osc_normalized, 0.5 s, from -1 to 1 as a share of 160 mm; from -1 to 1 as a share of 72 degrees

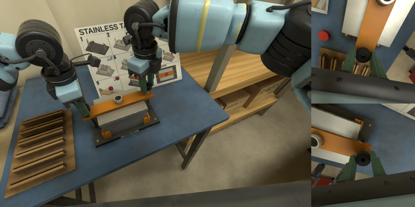R 535 -9 141, 0 0 -100, 78 -63 0, 31. L 462 195 128, 0 0 -100, -91 -42 0, 30. Base. Head -5 50. Camera 180 -7 465, 64 -6 -77, -9 -100 0

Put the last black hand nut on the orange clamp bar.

[-0.001, -0.001, -0.066, 0.000, 0.000, 0.000, 1.00, 0.000, 0.000, 0.000, 0.000, 0.000, 0.000, 1.00, 0.000, 0.000, 0.000, 0.000, 0.000]
